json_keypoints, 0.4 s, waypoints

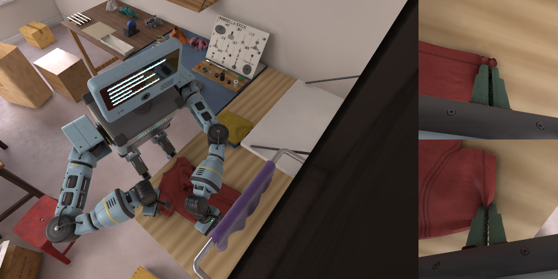R 389 -195 795, 1 -1 -100, 67 -74 1, 4. L 655 -55 797, 47 9 -88, 18 -98 0, 3. Base. Camera 849 -224 1854, -45 37 -81, 67 74 -4
{"right": {"points": [387.8, -193.8, 914.6, 380.7, -186.1, 794.5, 396.9, -204.1, 794.8]}, "left": {"points": [598.8, -65.7, 902.9, 656.7, -66.0, 797.2, 652.6, -43.7, 797.3]}, "base": [0.0, 0.0, 0.000]}

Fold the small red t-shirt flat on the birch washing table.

{"right": {"points": [388.9, -190.5, 921.6, 380.2, -182.9, 801.4, 397.4, -203.0, 801.8]}, "left": {"points": [599.3, -62.2, 906.1, 656.9, -61.6, 800.4, 653.0, -41.8, 800.3]}, "base": [0.0, 0.1, 0.000]}
